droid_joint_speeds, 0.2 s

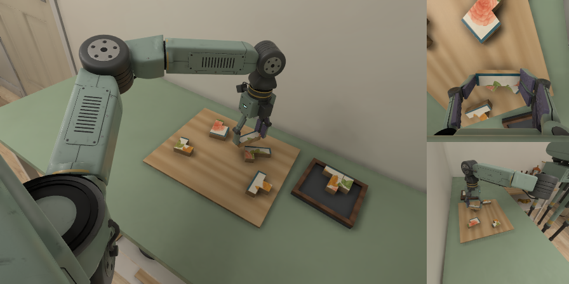R joints -51 110 91 91 70 89 -112, 764 41 72, -1 0 -100, 96 -28 -1, 83. Torso joints 572. Base. Camera 219 -235 581, 59 44 -68, 66 -75 9

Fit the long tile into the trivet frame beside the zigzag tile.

[0.33, -0.06, -0.06, -0.11, 0.10, 0.09, 0.99, 0.35, 0.000, 0.000, 0.000, 0.00]
